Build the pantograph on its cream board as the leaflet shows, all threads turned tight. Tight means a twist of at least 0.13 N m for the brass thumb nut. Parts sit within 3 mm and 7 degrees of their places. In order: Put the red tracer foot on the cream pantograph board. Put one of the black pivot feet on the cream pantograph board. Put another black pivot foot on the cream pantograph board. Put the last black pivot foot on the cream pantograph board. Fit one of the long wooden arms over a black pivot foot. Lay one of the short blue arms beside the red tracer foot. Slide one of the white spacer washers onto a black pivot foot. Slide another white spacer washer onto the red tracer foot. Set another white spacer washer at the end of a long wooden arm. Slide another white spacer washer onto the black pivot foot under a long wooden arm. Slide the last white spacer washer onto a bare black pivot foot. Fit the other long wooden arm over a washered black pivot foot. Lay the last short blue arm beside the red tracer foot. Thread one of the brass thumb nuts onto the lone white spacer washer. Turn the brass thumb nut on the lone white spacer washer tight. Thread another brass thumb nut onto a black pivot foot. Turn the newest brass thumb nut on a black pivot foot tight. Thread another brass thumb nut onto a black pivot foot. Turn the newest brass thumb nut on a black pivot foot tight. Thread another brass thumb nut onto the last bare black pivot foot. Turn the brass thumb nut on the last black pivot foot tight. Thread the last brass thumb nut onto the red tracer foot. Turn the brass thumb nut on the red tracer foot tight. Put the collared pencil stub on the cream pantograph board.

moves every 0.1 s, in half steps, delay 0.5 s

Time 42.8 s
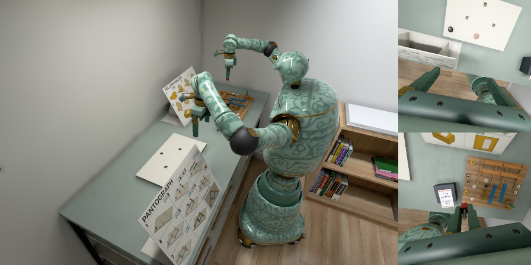C539 R542655579501600501507499600015e609615601 L500651438500600500543500590110e532615376

B505549501
B505541501
B504534500
B503526500
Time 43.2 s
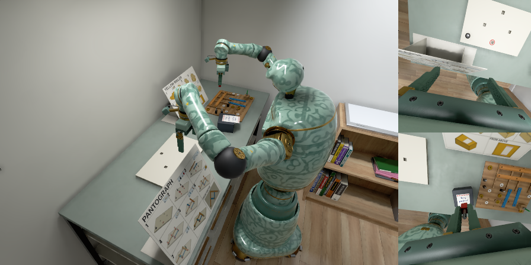C539 R528655557501600501507499600015e596616579 L486651416500600500543500590110e518615354

B502517500
hold
hold
hold
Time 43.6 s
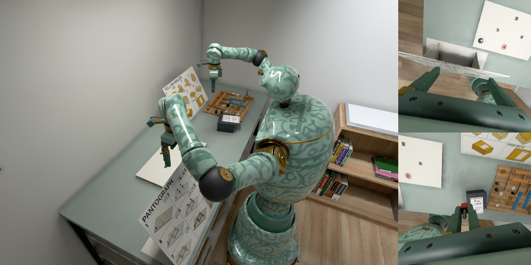C539 R518655541501600501507499600015e586616563 L476651400500600500543500590110e509615338

hold
hold
hold
hold
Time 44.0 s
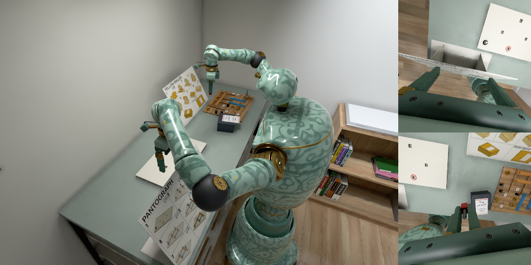C539 R516656538501600501507499600015e583616560 L474651396500600500543500590110e506615334

hold
hold
hold
R496508487500494500500
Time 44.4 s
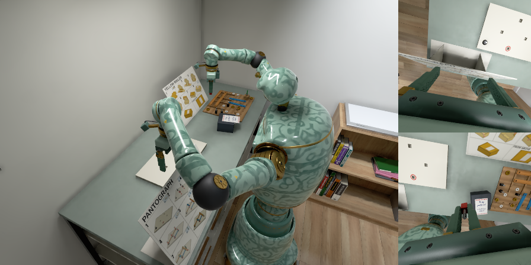C539 R516655538501600501507499600015e583616560 L474651396500600500543500590110e507615335

R486518471500486500500
R473540446500474500500
R462560424500464500500
R456576413500458500500
R454582412498458501500
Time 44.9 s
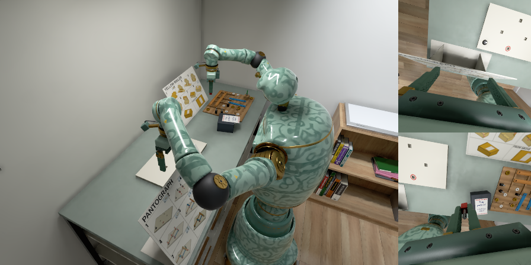C539 R516656538501600501507499600015e583616560 L474651396500600500543500590110e507615335

R455586410498456501500
R456586411499458503500
R456586411499458503500
R456586411498458501500
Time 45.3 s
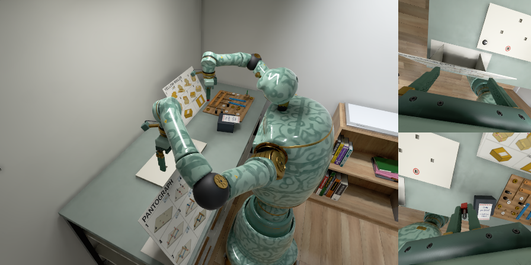C539 R510666525501600501486499599015e572620556 L474651396500600500543500590110e507615335

R456586413498456501500
R454586414499456503500
R454588412499458503500
R453586410501458502500
